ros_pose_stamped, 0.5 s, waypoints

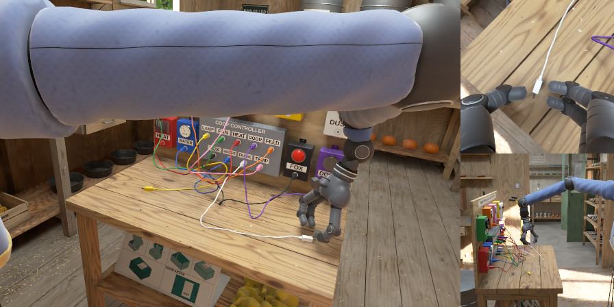R 748 -518 34, -24 23 -94, 69 73 0, 34, tips 0 -29 159, 15 27 160, -15 27 160. Base. Camera -8 -683 542, 80 48 -37, 54 -84 8
pose: {position: {x: 0.7483, y: -0.5182, z: 0.0341}, orientation: {x: -0.363, y: -0.916, z: -0.064, w: 0.158}}
gripper: {position: 0.0340}
thumb: {thumb_x: 0.0000, thumb_y: -0.0292, thumb_z: 0.1588}
index: {index_x: 0.0152, index_y: 0.0271, index_z: 0.1598}
middle: {middle_x: -0.0152, middle_y: 0.0274, middle_z: 0.1599}
base: {forward: 0.0000, left: 0.0000, turn_left: 0.000}

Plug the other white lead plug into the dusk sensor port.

pose: {position: {x: 0.7419, y: -0.5112, z: 0.0295}, orientation: {x: -0.485, y: -0.870, z: 0.043, w: -0.082}}
thumb: {thumb_x: 0.0000, thumb_y: -0.0294, thumb_z: 0.1591}
index: {index_x: 0.0152, index_y: 0.0269, index_z: 0.1596}
middle: {middle_x: -0.0152, middle_y: 0.0269, middle_z: 0.1598}
base: {forward: 0.0001, left: 0.0000, turn_left: 0.001}
